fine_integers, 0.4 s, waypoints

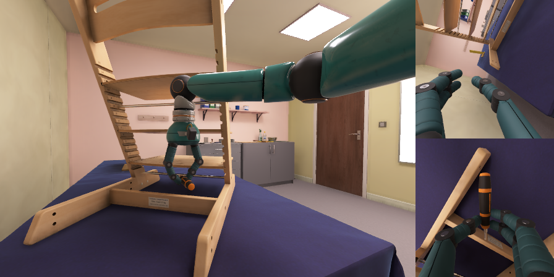R 600 -237 167, 0 1 -100, 11 99 1, 11, tips 0 -13 145, 12 16 147, -12 14 147. L 439 207 181, 89 -43 -11, -23 -23 -94, 18, tips 0 -15 144, 12 -47 147, -12 -51 147. Base. Head -32 1. Camera 179 -48 282, 85 -53 -3, -53 -85 0
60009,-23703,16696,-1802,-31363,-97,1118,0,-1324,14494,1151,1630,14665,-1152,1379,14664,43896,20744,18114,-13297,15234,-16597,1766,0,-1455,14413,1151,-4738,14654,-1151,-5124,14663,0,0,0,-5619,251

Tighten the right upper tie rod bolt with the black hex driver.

59909,-23691,16778,-1811,-31466,-113,5,0,1939,12474,1152,-1184,13296,-1151,-1266,13327,43752,20671,18211,-13298,15220,-16590,1750,0,-1463,14409,1151,-4677,14646,-1151,-5176,14620,-9443,-5499,-27,-5601,251
